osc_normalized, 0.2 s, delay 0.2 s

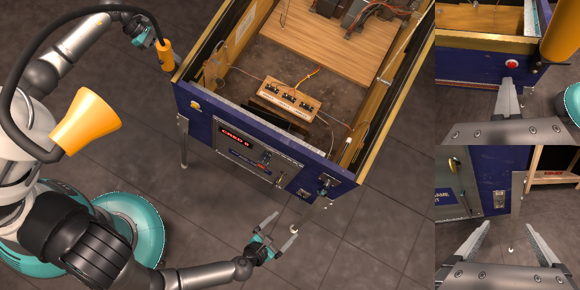R 336 -501 551, 84 -28 -47, -32 -95 0, 80. L 565 39 784, 13 -74 -66, -98 -17 0, 0. Camera 116 -370 1695, 29 16 -94, 51 -86 1

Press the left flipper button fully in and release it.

[0.000, 0.000, 0.000, 0.000, 0.000, 0.000, -1.00, 0.001, -0.073, 0.004, 0.000, 0.000, 0.000, 1.00]
